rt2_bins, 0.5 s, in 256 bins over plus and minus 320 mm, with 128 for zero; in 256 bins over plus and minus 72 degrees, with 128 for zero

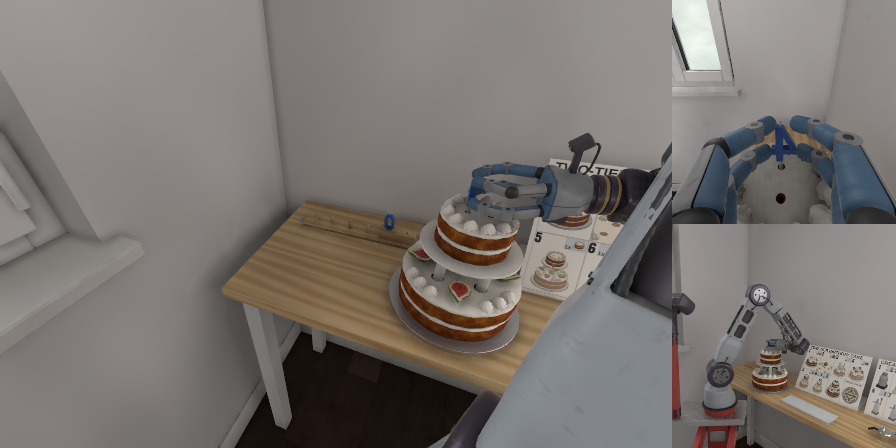R 618 -262 277, 73 67 -12, 68 -74 2, 14, tips 18 -15 145, 18 14 145, -18 21 146, -18 -22 146. Base. Head -26 34. Camera 323 152 507, 74 -36 -57, -43 -90 0

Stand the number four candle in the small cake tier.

0 130 130 128 98 158 145 225 128 127 128 128 128 128 128 128 128 128 128 128 128 128 128 128 128
